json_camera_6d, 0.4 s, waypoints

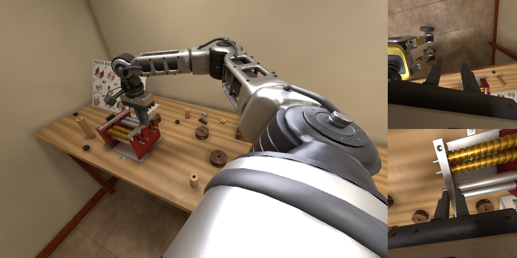R -203 -33 527, 0 74 67, -92 -26 29, 13. L -385 83 -4, 0 74 67, -67 -50 55, 37. Base. Head -52 42. Camera 1326, 0 -74 -67
{"right": {"position": [-0.203, -0.033, 0.527], "rotation": [-0.389, 0.618, -0.683, -0.921, -0.262, 0.288], "gripper": 0.013}, "left": {"position": [-0.385, 0.083, -0.004], "rotation": [-0.738, 0.451, -0.501, -0.675, -0.496, 0.547], "gripper": 0.037}, "base": [0.000, 0.000, 0.000], "head": [-0.915, 0.735]}

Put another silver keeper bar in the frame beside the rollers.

{"right": {"position": [-0.203, -0.026, 0.534], "rotation": [-0.389, 0.617, -0.684, -0.921, -0.260, 0.289], "gripper": 0.000}, "left": {"position": [-0.385, 0.083, -0.004], "rotation": [-0.738, 0.451, -0.501, -0.674, -0.496, 0.547], "gripper": 0.037}, "base": [0.000, 0.000, 0.000], "head": [-0.913, 0.735]}
